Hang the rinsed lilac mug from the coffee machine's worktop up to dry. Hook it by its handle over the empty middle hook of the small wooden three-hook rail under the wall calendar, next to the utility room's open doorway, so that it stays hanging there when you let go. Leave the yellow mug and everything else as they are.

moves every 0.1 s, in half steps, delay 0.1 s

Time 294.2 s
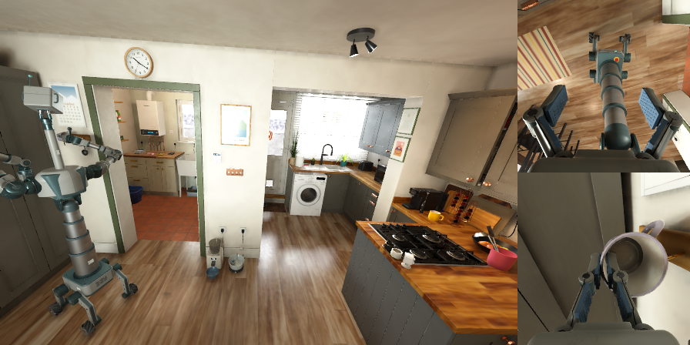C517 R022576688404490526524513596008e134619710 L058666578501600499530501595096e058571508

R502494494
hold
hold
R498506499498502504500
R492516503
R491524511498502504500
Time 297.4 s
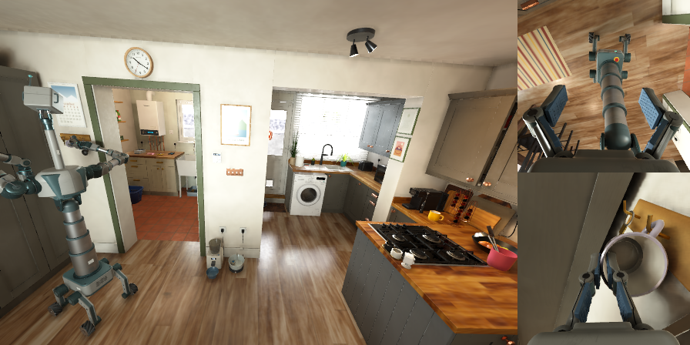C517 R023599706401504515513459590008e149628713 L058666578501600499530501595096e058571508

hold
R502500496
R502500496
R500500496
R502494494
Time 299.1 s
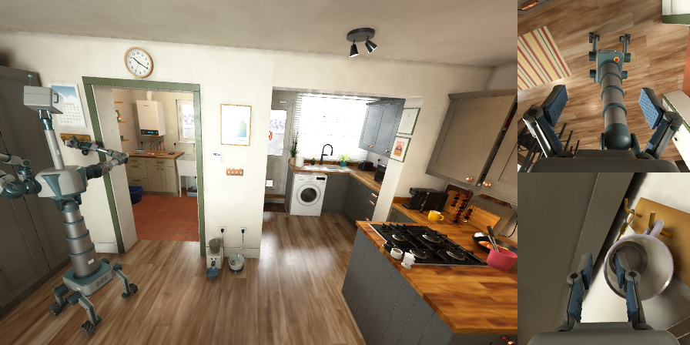C517 R023600706401504515512459590032e149628713 L058666578501600499530501595096e058571508

R525496493
R541494491
R555492488
R563496478502500501500
R565502464
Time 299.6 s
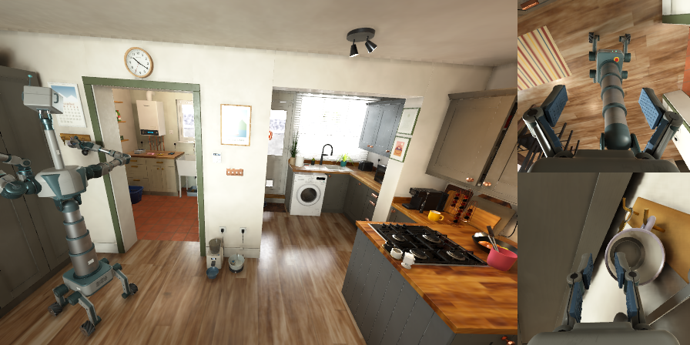C517 R032600704401504516513459590032e158631712 L058666578501600499530501595096e058571508

R559506451500500500540
R550510443500500500540
R537510446500500500540
R524508458500500500540
R515502474500500500530
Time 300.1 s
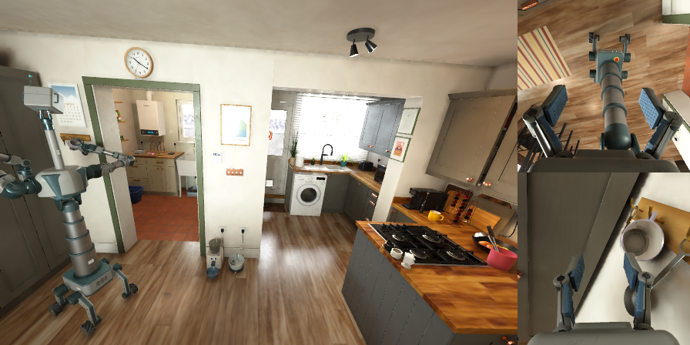C517 R046603692401503516513458590076e166634711 L058666578501600499530501595096e058571508

R507500488
hold
hold
hold
hold
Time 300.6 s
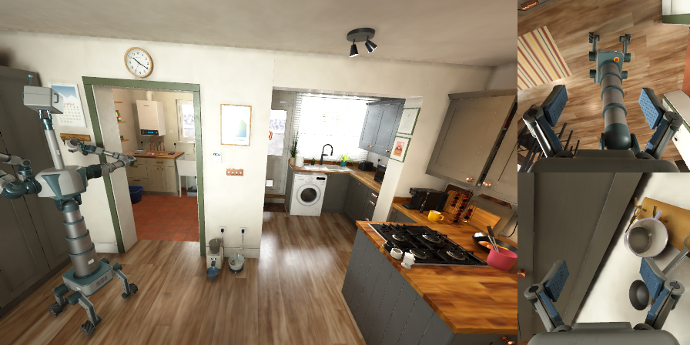C517 R047603690401503516513459590096e167634711 L058666578501600499530501595096e058571508

hold
hold
hold
hold
hold
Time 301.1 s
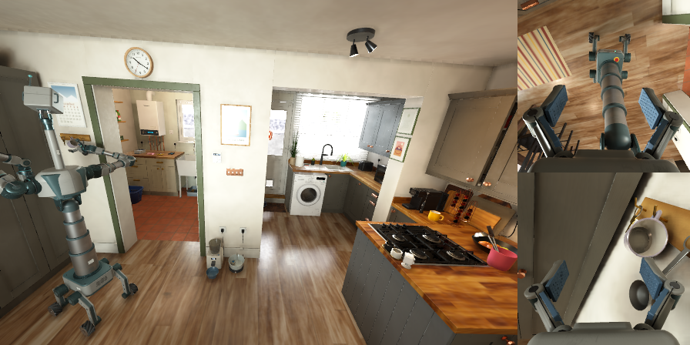C517 R047603690401503516513459590096e167634711 L058666578501600499530501595096e058571508

hold
hold
hold
hold
hold
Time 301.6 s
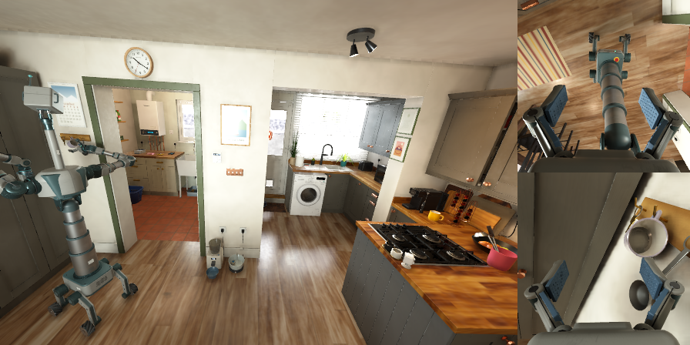C517 R047603690401503516513459590096e167634711 L058666578501600499530501595096e058571508

done
